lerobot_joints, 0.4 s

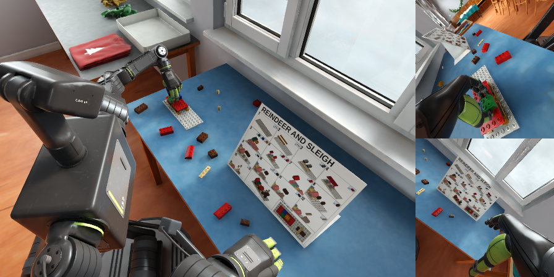R joints 107 72 -69 121 103 -84 19, 380 -243 337, 0 0 -100, 83 56 0, 96, tips 15 -12 123, 21 106 124, 4 106 125, -13 107 122, -28 104 102. L joints -42 63 59 67 103 -103 -101, 193 631 58, 1 0 -100, -48 88 -1, 29, tips 15 -24 124, 24 -68 125, 6 -68 125, -10 -43 56, -22 -42 51. Torso joints 326. Base. Camera 316 -372 875, 3 66 -75, 100 -8 -2
{"right_j1.pos": 107.2, "right_j2.pos": 72.2, "right_j3.pos": -68.8, "right_j4.pos": 120.8, "right_j5.pos": 103.0, "right_j6.pos": -83.8, "right_j7.pos": 19.3, "right_grip.pos": 100, "right_thumb_x.pos": 15.0, "right_thumb_y.pos": -12.0, "right_thumb_z.pos": 123.1, "right_index_x.pos": 21.1, "right_index_y.pos": 105.7, "right_index_z.pos": 124.2, "right_middle_x.pos": 4.0, "right_middle_y.pos": 106.3, "right_middle_z.pos": 125.3, "right_ring_x.pos": -12.5, "right_ring_y.pos": 106.7, "right_ring_z.pos": 121.6, "right_little_x.pos": -28.1, "right_little_y.pos": 104.4, "right_little_z.pos": 102.2, "left_j1.pos": -41.7, "left_j2.pos": 62.8, "left_j3.pos": 58.8, "left_j4.pos": 66.9, "left_j5.pos": 103.1, "left_j6.pos": -103.0, "left_j7.pos": -101.2, "left_grip.pos": 30, "left_thumb_x.pos": 14.6, "left_thumb_y.pos": -24.1, "left_thumb_z.pos": 123.8, "left_index_x.pos": 24.0, "left_index_y.pos": -68.4, "left_index_z.pos": 124.8, "left_middle_x.pos": 6.3, "left_middle_y.pos": -68.2, "left_middle_z.pos": 125.1, "left_ring_x.pos": -10.2, "left_ring_y.pos": -43.4, "left_ring_z.pos": 55.7, "left_little_x.pos": -21.9, "left_little_y.pos": -41.9, "left_little_z.pos": 51.1, "t1.pos": 326.5, "forward.pos": 0.0, "left.pos": 0.0, "turn_left.pos": 0.0}

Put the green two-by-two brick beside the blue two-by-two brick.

{"right_j1.pos": 107.2, "right_j2.pos": 72.2, "right_j3.pos": -68.8, "right_j4.pos": 120.8, "right_j5.pos": 103.0, "right_j6.pos": -83.8, "right_j7.pos": 19.3, "right_grip.pos": 100, "right_thumb_x.pos": 14.9, "right_thumb_y.pos": -12.0, "right_thumb_z.pos": 123.1, "right_index_x.pos": 21.1, "right_index_y.pos": 105.6, "right_index_z.pos": 124.2, "right_middle_x.pos": 3.9, "right_middle_y.pos": 106.3, "right_middle_z.pos": 125.3, "right_ring_x.pos": -12.6, "right_ring_y.pos": 106.7, "right_ring_z.pos": 121.6, "right_little_x.pos": -28.2, "right_little_y.pos": 104.3, "right_little_z.pos": 102.2, "left_j1.pos": -41.9, "left_j2.pos": 62.9, "left_j3.pos": 59.4, "left_j4.pos": 67.2, "left_j5.pos": 103.1, "left_j6.pos": -103.4, "left_j7.pos": -100.7, "left_grip.pos": 36, "left_thumb_x.pos": 14.8, "left_thumb_y.pos": -22.0, "left_thumb_z.pos": 123.8, "left_index_x.pos": 24.0, "left_index_y.pos": -70.4, "left_index_z.pos": 124.8, "left_middle_x.pos": 6.4, "left_middle_y.pos": -71.6, "left_middle_z.pos": 125.1, "left_ring_x.pos": -10.2, "left_ring_y.pos": -41.9, "left_ring_z.pos": 58.7, "left_little_x.pos": -21.4, "left_little_y.pos": -40.4, "left_little_z.pos": 53.1, "t1.pos": 326.6, "forward.pos": -0.1, "left.pos": 0.1, "turn_left.pos": 0.0}
